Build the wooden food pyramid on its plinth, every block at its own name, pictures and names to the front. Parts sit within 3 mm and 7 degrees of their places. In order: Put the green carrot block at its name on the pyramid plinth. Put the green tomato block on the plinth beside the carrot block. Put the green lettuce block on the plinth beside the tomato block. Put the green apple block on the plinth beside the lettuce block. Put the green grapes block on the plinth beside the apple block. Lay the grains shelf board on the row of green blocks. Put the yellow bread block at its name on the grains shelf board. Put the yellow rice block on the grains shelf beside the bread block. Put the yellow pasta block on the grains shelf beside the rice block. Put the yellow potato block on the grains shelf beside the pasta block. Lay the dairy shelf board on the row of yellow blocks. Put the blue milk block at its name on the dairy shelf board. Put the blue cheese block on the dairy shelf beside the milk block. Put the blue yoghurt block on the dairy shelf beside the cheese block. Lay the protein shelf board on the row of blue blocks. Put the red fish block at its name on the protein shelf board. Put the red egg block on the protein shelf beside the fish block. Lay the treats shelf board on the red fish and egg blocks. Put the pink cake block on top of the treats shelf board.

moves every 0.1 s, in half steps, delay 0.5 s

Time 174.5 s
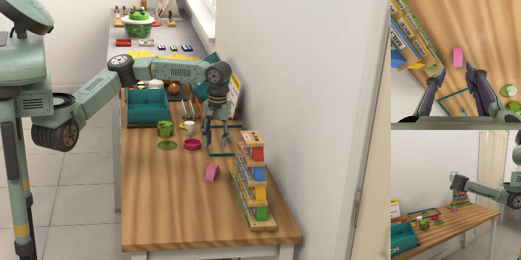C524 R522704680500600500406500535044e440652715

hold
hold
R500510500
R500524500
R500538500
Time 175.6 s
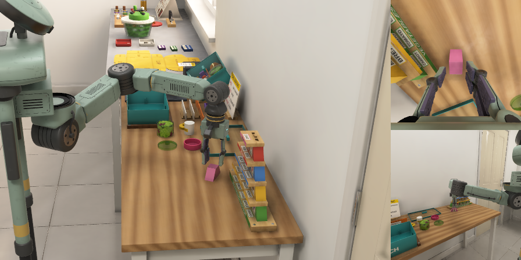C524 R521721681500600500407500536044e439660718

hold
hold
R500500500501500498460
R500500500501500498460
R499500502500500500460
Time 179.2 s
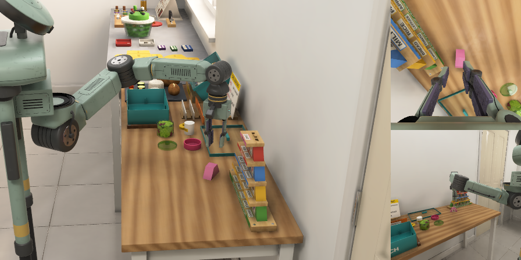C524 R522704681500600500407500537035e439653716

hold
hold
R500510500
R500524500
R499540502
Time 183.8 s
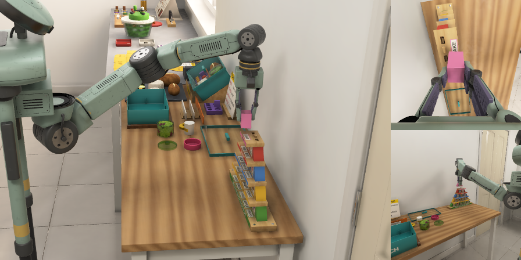C524 R545664650499600499400499498031e466635678

hold
hold
R500508500500498500500
R498516499
R500524500
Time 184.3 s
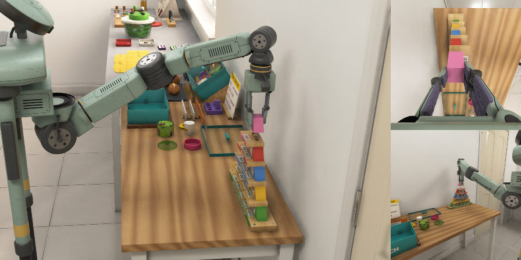C524 R551663642500600500401500488031e471636667

R500526500
R500524500
R500518500
R500514500
R500512500
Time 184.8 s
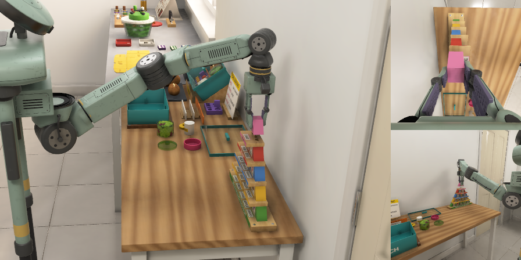C524 R551665642500600500401500487031e471636668

R500510500
hold
hold
R500510500502502501512
hold
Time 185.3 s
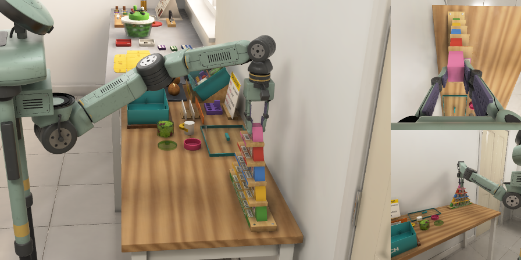C524 R551670642500600500401500487031e471638671

hold
R502510501501500503500
hold
R500506500
hold
R500498500
R502492501
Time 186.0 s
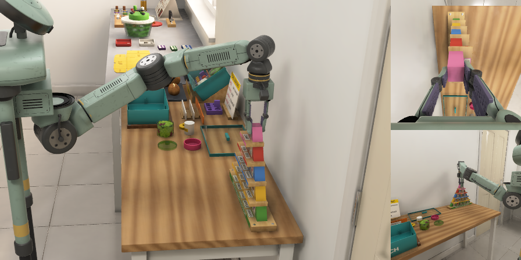C524 R551670642501600499401501487031e471638672

R500480500
R491462499
R477448495
R450448493500500500540
R417462490500500500540
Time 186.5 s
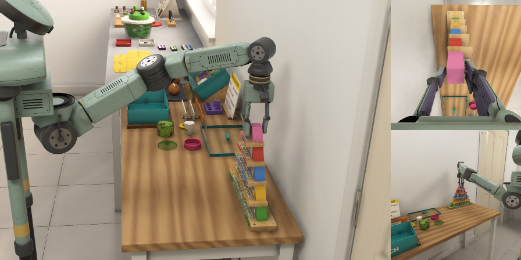C524 R551671642500600500401500487043e471639672

R392482489500500500540
R384492486500500500540e439488582
R387494486499500502540e445496572
R397494489499500502536
R415496491
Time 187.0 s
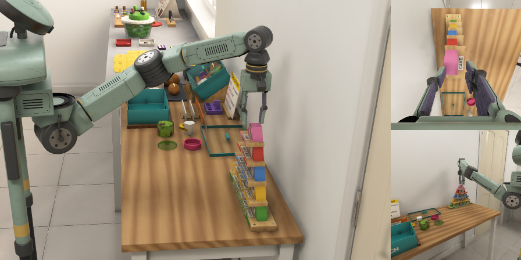C524 R546662641500600500401500487043e468634672

R443498494
R470500496
hold
hold
R500500500
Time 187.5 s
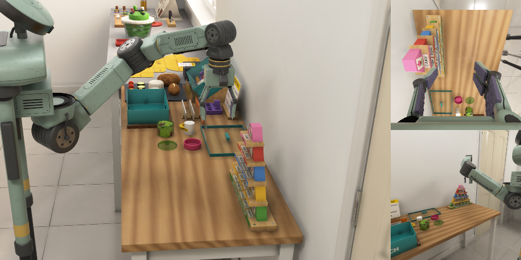C524 R518658638501600500401501487082e452629691

hold
hold
hold
hold
hold
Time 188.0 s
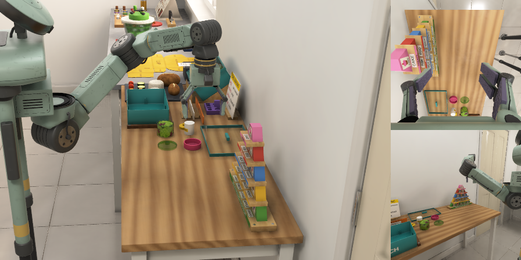C524 R510658637501600500401501487100e448629695

hold
hold
hold
hold
hold
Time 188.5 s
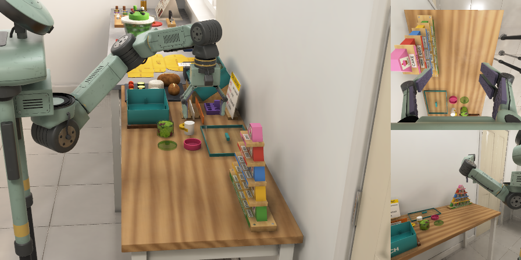C524 R510658637500600500401500487100e448629695

hold
hold
hold
hold
hold
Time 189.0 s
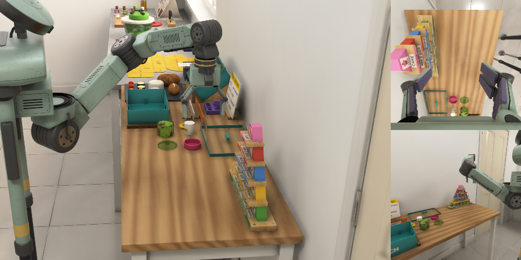C524 R510658637500600500401500487100e448629695

done
